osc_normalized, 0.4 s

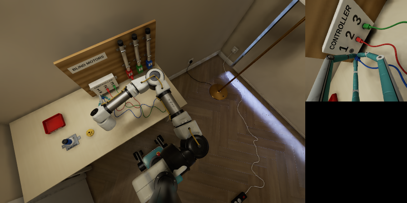R 672 75 85, 84 -9 -53, -52 6 -85, 9, tips 0 -7 198, 9 5 199, -14 6 199. Camera 174 -34 915, 30 -20 -93, -56 -83 0

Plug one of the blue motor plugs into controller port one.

[0.030, -0.008, -0.006, 0.000, 0.000, 0.000, 0.93, 0.000, 0.039, -0.014, -0.051, -0.034, -0.036, 0.063, -0.027, -0.031]
